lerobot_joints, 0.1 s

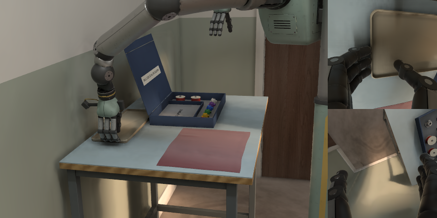R joints 132 47 -130 105 -76 24 51, 514 -317 298, 0 0 -100, 0 100 0, 126, tips 0 -75 145, 23 74 147, 0 74 147, -23 74 147. L joints 89 67 -122 77 -51 18 -147, 504 494 30, 7 -23 -97, 32 -92 24, 41, tips 0 30 145, 23 -28 147, 0 -28 147, -23 -28 147. Torso joints 784. Base. Camera -499 1568 535, 57 -78 -28, -81 -58 -4
{"right_j1.pos": 131.8, "right_j2.pos": 47.5, "right_j3.pos": -129.9, "right_j4.pos": 105.5, "right_j5.pos": -76.2, "right_j6.pos": 24.0, "right_j7.pos": 51.2, "right_grip.pos": 100, "right_thumb_x.pos": 0.0, "right_thumb_y.pos": -75.3, "right_thumb_z.pos": 145.1, "right_index_x.pos": 23.0, "right_index_y.pos": 73.7, "right_index_z.pos": 146.7, "right_middle_x.pos": 0.0, "right_middle_y.pos": 73.7, "right_middle_z.pos": 146.7, "right_ring_x.pos": -23.0, "right_ring_y.pos": 73.7, "right_ring_z.pos": 146.7, "left_j1.pos": 89.1, "left_j2.pos": 66.8, "left_j3.pos": -122.0, "left_j4.pos": 77.3, "left_j5.pos": -50.5, "left_j6.pos": 18.3, "left_j7.pos": -146.6, "left_grip.pos": 32, "left_thumb_x.pos": 0.0, "left_thumb_y.pos": 30.1, "left_thumb_z.pos": 144.7, "left_index_x.pos": 23.0, "left_index_y.pos": -28.4, "left_index_z.pos": 146.6, "left_middle_x.pos": 0.0, "left_middle_y.pos": -28.3, "left_middle_z.pos": 146.7, "left_ring_x.pos": -23.0, "left_ring_y.pos": -28.0, "left_ring_z.pos": 146.7, "t1.pos": 783.8, "forward.pos": 0.0, "left.pos": 0.0, "turn_left.pos": 0.0}

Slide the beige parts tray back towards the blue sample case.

{"right_j1.pos": 131.9, "right_j2.pos": 47.5, "right_j3.pos": -129.9, "right_j4.pos": 105.6, "right_j5.pos": -76.2, "right_j6.pos": 24.0, "right_j7.pos": 51.3, "right_grip.pos": 100, "right_thumb_x.pos": 0.0, "right_thumb_y.pos": -75.3, "right_thumb_z.pos": 145.1, "right_index_x.pos": 23.0, "right_index_y.pos": 73.6, "right_index_z.pos": 146.8, "right_middle_x.pos": 0.0, "right_middle_y.pos": 73.6, "right_middle_z.pos": 146.8, "right_ring_x.pos": -23.0, "right_ring_y.pos": 73.6, "right_ring_z.pos": 146.8, "left_j1.pos": 88.9, "left_j2.pos": 66.1, "left_j3.pos": -121.2, "left_j4.pos": 78.6, "left_j5.pos": -50.5, "left_j6.pos": 17.2, "left_j7.pos": -144.7, "left_grip.pos": 32, "left_thumb_x.pos": 0.0, "left_thumb_y.pos": 30.4, "left_thumb_z.pos": 145.3, "left_index_x.pos": 23.0, "left_index_y.pos": -28.1, "left_index_z.pos": 146.5, "left_middle_x.pos": 0.0, "left_middle_y.pos": -28.5, "left_middle_z.pos": 146.7, "left_ring_x.pos": -23.0, "left_ring_y.pos": -28.1, "left_ring_z.pos": 146.8, "t1.pos": 783.8, "forward.pos": 0.0, "left.pos": 0.0, "turn_left.pos": 0.0}
